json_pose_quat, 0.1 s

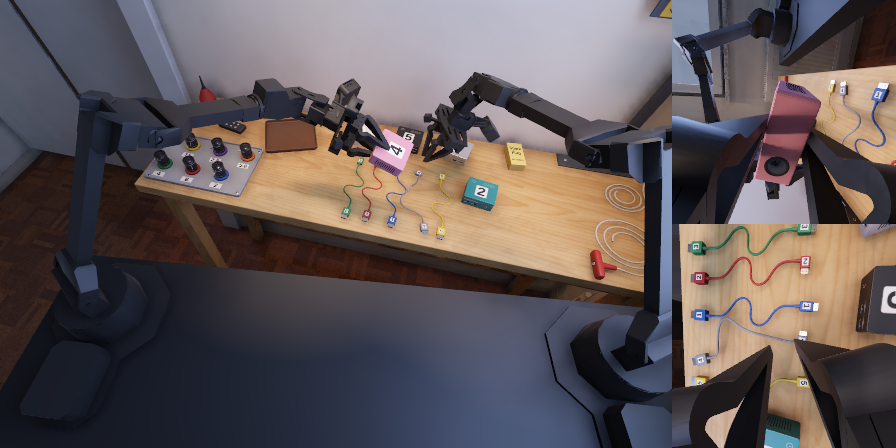R 511 -155 84, -12 35 -93, 99 9 -9, 22. L 402 -33 197, -25 -92 -32, 21 27 -94, 29. Camera -136 7 695, 56 6 -82, 10 -99 0
{"right": {"position": [0.511, -0.155, 0.084], "rotation": [0.165, -0.670, -0.718, -0.090], "gripper": 0.022}, "left": {"position": [0.402, -0.033, 0.197], "rotation": [0.040, -0.159, -0.795, 0.584], "gripper": 0.029}}

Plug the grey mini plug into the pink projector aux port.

{"right": {"position": [0.517, -0.158, 0.069], "rotation": [0.147, -0.681, -0.711, -0.092]}, "left": {"position": [0.405, -0.027, 0.207], "rotation": [0.063, -0.109, -0.758, 0.640], "gripper": 0.019}}
